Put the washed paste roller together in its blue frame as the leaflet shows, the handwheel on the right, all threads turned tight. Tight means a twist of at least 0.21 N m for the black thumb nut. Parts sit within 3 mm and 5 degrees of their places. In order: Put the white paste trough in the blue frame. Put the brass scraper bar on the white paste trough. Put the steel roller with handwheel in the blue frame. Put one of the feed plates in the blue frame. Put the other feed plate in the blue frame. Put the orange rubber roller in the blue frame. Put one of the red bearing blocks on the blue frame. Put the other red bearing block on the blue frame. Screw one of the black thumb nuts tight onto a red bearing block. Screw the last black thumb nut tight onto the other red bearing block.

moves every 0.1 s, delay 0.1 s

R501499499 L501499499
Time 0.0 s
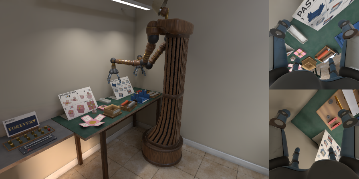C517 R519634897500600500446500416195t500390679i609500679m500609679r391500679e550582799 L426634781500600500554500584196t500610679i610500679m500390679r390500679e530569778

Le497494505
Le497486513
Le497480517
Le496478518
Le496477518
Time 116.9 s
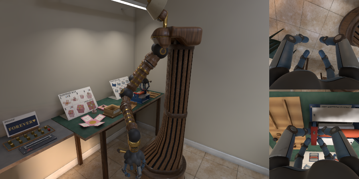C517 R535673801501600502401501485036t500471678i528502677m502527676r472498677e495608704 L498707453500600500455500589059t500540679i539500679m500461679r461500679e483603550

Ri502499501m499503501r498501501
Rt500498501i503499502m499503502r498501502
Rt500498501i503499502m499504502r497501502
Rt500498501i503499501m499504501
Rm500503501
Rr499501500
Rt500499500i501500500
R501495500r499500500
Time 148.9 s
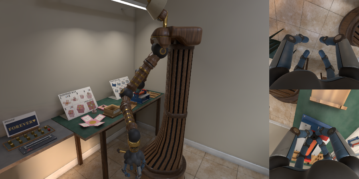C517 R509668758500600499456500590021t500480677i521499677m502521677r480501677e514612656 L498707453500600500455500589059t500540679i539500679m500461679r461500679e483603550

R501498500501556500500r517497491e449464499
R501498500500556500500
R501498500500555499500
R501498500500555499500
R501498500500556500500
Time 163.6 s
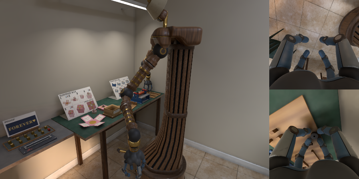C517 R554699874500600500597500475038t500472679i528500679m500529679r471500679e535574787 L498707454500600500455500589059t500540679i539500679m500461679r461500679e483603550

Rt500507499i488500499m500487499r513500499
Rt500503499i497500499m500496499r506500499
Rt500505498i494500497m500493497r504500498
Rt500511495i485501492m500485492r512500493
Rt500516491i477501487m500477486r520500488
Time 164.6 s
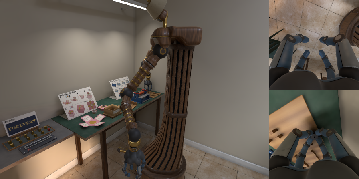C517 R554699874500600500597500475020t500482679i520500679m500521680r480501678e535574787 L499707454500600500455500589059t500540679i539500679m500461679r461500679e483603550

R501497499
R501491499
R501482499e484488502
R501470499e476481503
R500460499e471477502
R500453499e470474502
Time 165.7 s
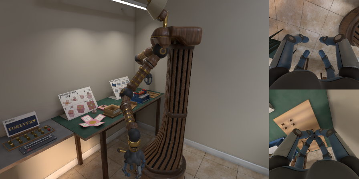C517 R554666873499600501597501476020t500482679i520500679m500521680r480501678e511555787 L498707454500600500455500589059t500540679i539500679m500461679r461500679e483603550

R497486482499487500500
R497490480499484499500
R497493477499483499500e480497488
R496496474499482500500e480497487
R495497473499482500500e480500485
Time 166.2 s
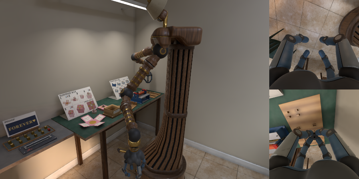C517 R552659863500600501600500500020t500482679i520500679m500521680r480501678e499551781 L499707454500600500455500589059t500540679i539500679m500461679r461500679e483603550

R495498473499482500500m501475485r520499488e481502484
R496499472499483500500e481502483
R496499472500483500500e481503482
R496499473500482500500e482503482
R495499473499483500500e483503482
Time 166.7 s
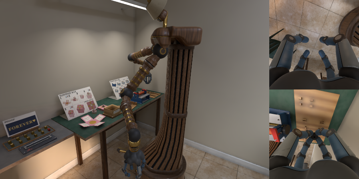C517 R549659848500600501594500534019t500482679i520500679m500521680r480500678e488551772 L498707454500600500455500589059t500540679i539500679m500461679r461500679e483603550

R495499472499483500500e483504481
R495499472499483500500e484505480
R496500472499483500500e485506479
R496500473500482500500e485505479
R496499473500482500500
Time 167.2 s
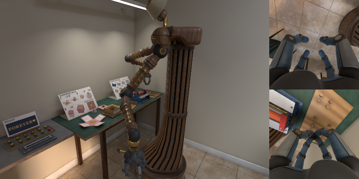C517 R546659833500600500577500564019t500482679i520500679m500521680r480500678e479554761 L498707454500600500455500589059t500540679i539500679m500461679r461500679e483603550

R495499473499483500500
R495500472499483500500
R496500473499483500500
R496499473500483500500e488506476
R496499473500482500500e488504476
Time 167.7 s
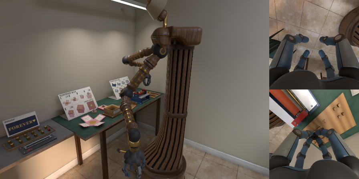C517 R543659818500600500551500586019t500482679i520500679m500521680r480500678e472558749 L498707453500600500455500589059t500540679i539500679m500461679r461500679e483603550

R495499473499482500500
R496500473499483500500
R496500473500483500500
R496501475499484500500
R497506483499489501500
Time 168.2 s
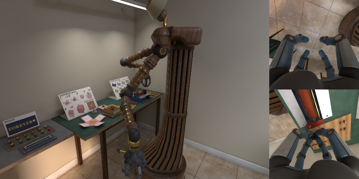C517 R540658803500600501519499598019t500482679i520500679m500521680r480500678e467563734 L498707453500600500455500589059t500540679i539500679m500461679r461500679e483603550

R500510491499494501500
R501507497
R501502500i476500485r519500489
hold
hold
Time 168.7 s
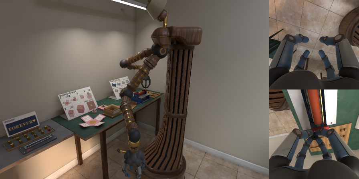C517 R539661798500600500508500600019t500482679i520500679m500521680r480500678e467566729 L499707453500600500455500589059t500540679i539500679m500461679r461500679e483603550

hold
hold
hold
R500501501
hold
hold
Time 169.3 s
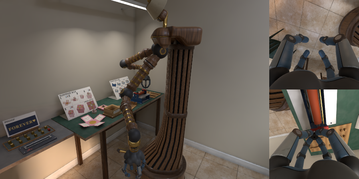C517 R539661798500600500508500600019t500482679i520500679m500521680r480501678e467566729 L499707453500600500455500589059t500540679i539500679m500461679r461500679e483603550

hold
R502505499e499500498
R502510499e500502498
R501510500e500503497
R501508500501500500500e500503497
R501506500
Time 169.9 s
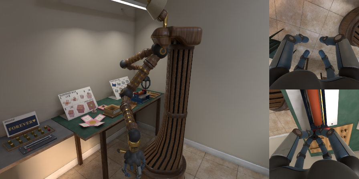C517 R539665797500600500508500600019t500482679i519500679m500521680r480501678e467567729 L498707453500600500455500589059t500540679i539500679m500461679r461500679e483603550

R501505500
R501503500
hold
hold
R502502500
R501503500500504500500
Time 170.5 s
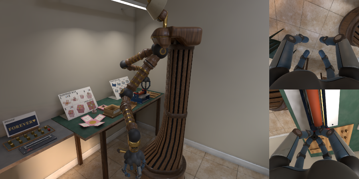C517 R539667797500600501508499600019t500482679i519500679m500521680r480501678e467568729 L498707453500600500455500589059t500540679i539500679m500461679r461500679e483604550

R501503500499523500500
R502503500499544500500e494470521
R502503500500553500500
R502503500500555500500e497464526
R502503500499555500500t501516491i476501486m500475485r518498490
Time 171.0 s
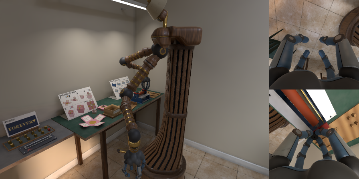C517 R539667797500600501559500581019t500482679i520499679m501521679r481501678e466558736 L498707453500600500455500589059t500540679i539500679m500461679r461500679e483603550

R502503500499555500500e502465526
R502503500499555500500
R502503499499555500500e506467525
R502503499499555500500
R502503499499555500500e511471525
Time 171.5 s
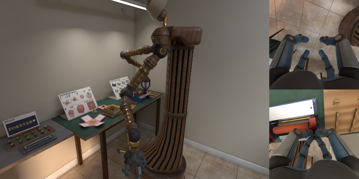C517 R539667798499600501599501489019t500481679i520498679m501520679r481500678e467539751 L499707453500600500455500589059t500540679i539500679m500461679r461500679e483603550

R502503499499555499500e513470525
R502503498499555499500t501517491i476503486m499476486
R502503498499554500500e518473525
R502503498499554500500
R502503498499555500500e522473525
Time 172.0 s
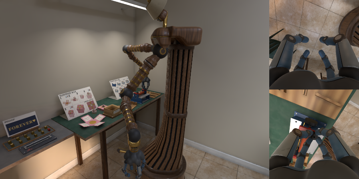C517 R539667798500600501540501409019t500481679i520499679m501520679r480500678e475522765 L498707453500600500455500589059t500540679i539500679m500461679r461500679e483603550

R501502498499555500500
R501502498499552500500e518483517
R501503498499548500500e507494507
R501502498500533500500
R501502498500514501500e501502501
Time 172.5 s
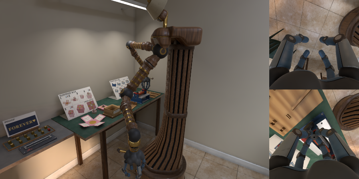C517 R539667798500600500445501417019t500481679i519499679m500520679r480500678e485511775 L499707453500600500455500589059t500540679i539500679m500461679r461500679e483603550

Rt501517490i477501486m501476486
R500502498499500500500
hold
hold
Rt501516492i480501489m502478488r518500491
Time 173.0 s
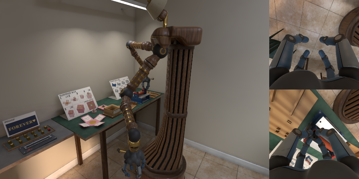C517 R539667798500600500435501424019t500481679i519499679m499520679r480499679e485511776 L498707453500600500455500589059t500540679i539500679m500461679r461500679e483603550

Rt500507496i491500495m501490495r508500496
Rt500499500i501500500m499500500r499500500
Rm500501500
Rt500499500i501500500m500502500r498500500
Rt500498500i502500500m500502500r498500500
R501502499t500497500i504500500m500504500r496500500
Rt500492499i507501500m500506500r493501500
Rm501504500r495501500
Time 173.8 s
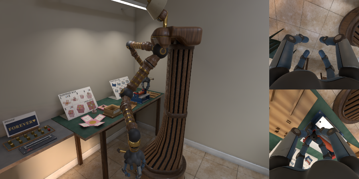C517 R539668798500600500435500424027t500477680i522499679m499524679r476499679e485512776 L499707453500600500455500589059t500540679i539500679m500461679r461500679e483603550

Rt500496499i504501500r497501500
Ri501500500r501500500
R501498500t500501500r501500500
Re492503493
R501498501500487500500e481517482
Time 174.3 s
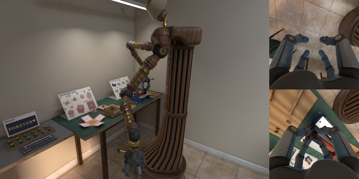C517 R539668798500600500435500424036t500471679i528500679m500527679r472500679e485512776 L499707453500600500455500589059t500540679i539500679m500461679r461500679e483603550

R501499500500470500500
R500500499500459500500
R501500499501453500500
R501500500501449500500e481525475
R502500500500447500500
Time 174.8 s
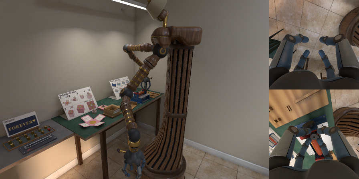C517 R539667798500600500488500401036t500472679i528500679m500527679r472500679e474523764 L498707453500600500455500589059t500540679i539500679m500461679r461500679e483603550

R502500500500448500500
R501500500500449501500e487528475
R501500499500449501500
R501500499500448500500e491530474
R501500500501446500500
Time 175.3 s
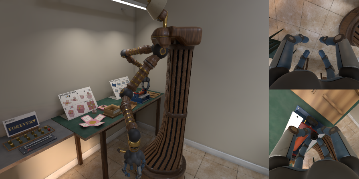C517 R539667798500600500577500437036t500472679i528500679m500527679r472500679e467539751 L498707453500600500455500589059t500540679i539500679m500461679r461500679e483603550

R501500500500446501500e496533474
R502500500500446501500
R502500500500446500500e500533474
R501501500500446500500
R501500500500446501500
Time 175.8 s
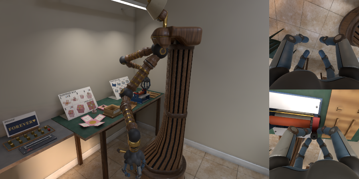C517 R539667798501600500589499545036t500472679i528500679m500527679r472500679e466562733 L499707453500600500455500589059t500540679i539500679m500461679r461500679e483604550

R501500500500447501500e508535475
R502500500500447501500
R501501500500446501500e514536475
R501501500500446501500
R501500500500447500500e520536475
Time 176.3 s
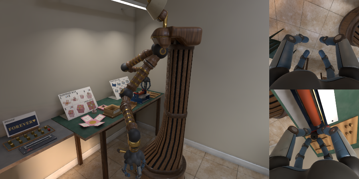C517 R539667798500600500516500599036t500472679i528500679m500527679r472500679e471578722 L498707453500600500455500589059t500540679i539500679m500461679r461500679e483604550

R502500500500451500500e516526482
R501500501500456501500e514521487
R501501501500456501500
R502501500500452501500e527532481
R502500500500448501500
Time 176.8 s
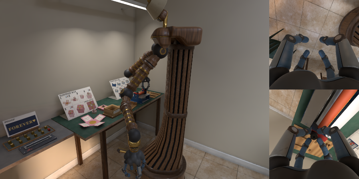C517 R539667798501600500430500572036t500472679i528500679m500527679r472500679e482595712 L499707453500600500455500589059t500540679i539500679m500461679r461500679e483603550

R501500501500446501500e536534482
R501500500500446501500
R501500500500446501500e543531485
R502500501500446501500t500504500i495500500m500494499r504500500
R502501500500446501500t500510500i490500500m500489499r510500500e550526490
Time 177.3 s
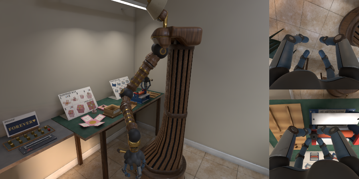C517 R539667798501600500403501476036t500472679i528500679m500527679r472500679e503614702 L499707453500600500455500589059t500540679i539500679m500461679r461500679e483603550

R502501500500464501500t500512500i488500500m500488500r512500500
R501500501500507501500t500502499i496500498m500497498r504500498
R501500501500542501500t500504496i492500495m500490494r510500494e458479508
R500501501500554501500t500510492i484501489m500481487r518500488
R500500500500555500500t500513492i480501488m499478487r521499487e449468513
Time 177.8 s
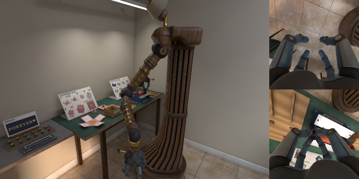C517 R539667798500600500410500456023t500479679i520499679m501521679r478501679e509617701 L499707453500600500455500589059t500540679i539500679m500461679r461500679e483603550

R501499500500555499500i481502489
R502498501500555499500m499480488e456463517
R502498500500555499500r519500489
R502498500500555500500e464461520
R502498500500555500500
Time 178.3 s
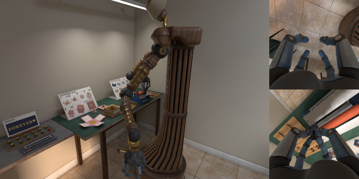C517 R539668798499600500417499556020t500480677i519499678m501520678r479500678e485599710 L498707453500600500455500589059t500540679i539500679m500461679r461500679e483603550

R502498500499554499500
R502498500499554499500e476460523
R502498500500554499500
R501498500500554500500e482460524
R502498500500554500500
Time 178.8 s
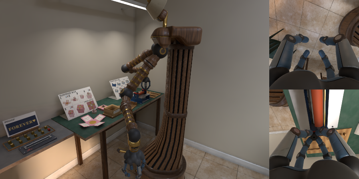C517 R539668798500600500507500600020t500480677i520499678m501520678r480500678e471577723 L498707453500600500455500589059t500540679i539500679m500461679r461500679e483603550

R502498500499554500500e488461524
R501498500499554499500
R501498500500554499500i482502489m498480488e494462524
R501498499500554500500
R501498499500554500500
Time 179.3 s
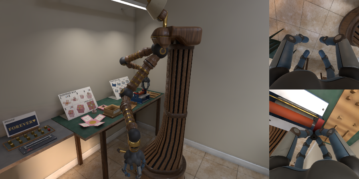C517 R539668798500600500590500544020t500480677i519499678m501519678r480500678e466557738 L498707453500600500455500589059t500540679i539500679m500461679r461500679e483603550

R501498499500554500500e501464524
R501498499500553500500
R501498500500552500500
R501498500500551500500e508469523
R501498499500551500500
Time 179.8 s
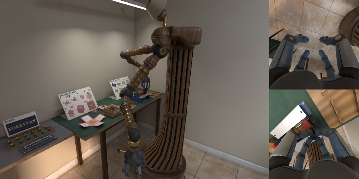C517 R539668798500600501584500445020t500480677i519499677m500519678r479500678e468539752 L498707454500600500455500589059t500540679i539500679m500461679r461500679e483603550

R501498500499553500500
R501498500499554500500e514468524
R500497500500554500500
R501497500500554500500t500508495i488501493m499486492r514500492e518471523
R501497500500554500500t500502499i496500498m500496498r504500498
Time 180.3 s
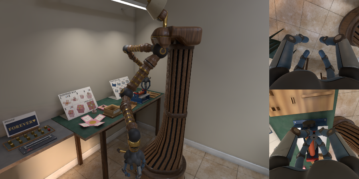C517 R539668798500600500496500400020t500480677i519500677m500520678r479500678e475523765 L498707453500600500455500589059t500540679i539500679m500461679r461500679e483603550

R500497500500548500500t500499500i501500500m500501500r499500500e521475521
R501498500500528500500t500499500i501500500m500501500r499500500
R501498500500509500500t500498500i501500500m499501500r498500500
Rt500497499i502500499m499501499r498499499
Rt500497500i503500499m499502499r497499499
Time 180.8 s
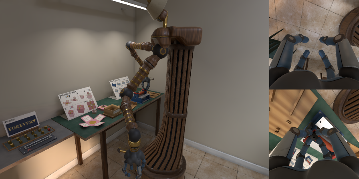C517 R539667798500600500435500424025t500478678i522499678m501523679r477500679e483513774 L499707453500600500455500589059t500540679i539500679m500461679r461500679e483603550

Rt500499500
R501500500500494500500i501500500r499500500
R501500500500474500500t500499501i503500501m500503501r498500501
R501500499500455500500t500498501e480521480
R501499499500447500500t500497501i503501501m500503501
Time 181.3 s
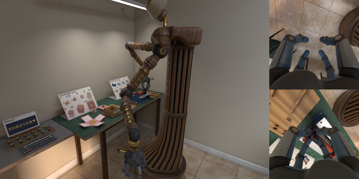C517 R539667798500600500449500414030t500475678i524499677m500525678r474500678e481515772 L499707454500600500455500589059t500540679i539500679m500461679r461500679e483603550

R501499499500446500500
R501500499500446500500e481527474
R501500500500446501500
R502500500500447501500
R502500500501449500500e487529473
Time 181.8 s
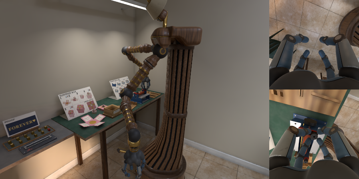C517 R539667798500600499549499413035t500473679i527500678m500527679r473499678e471530758 L498707453500600500455500589059t500540679i539500679m500461679r461500679e483603550

R501500500501449500500
R501500499500448501500e492528476
R501500499500448501500
R502500500500447500500
R501500500500446500500e498534472
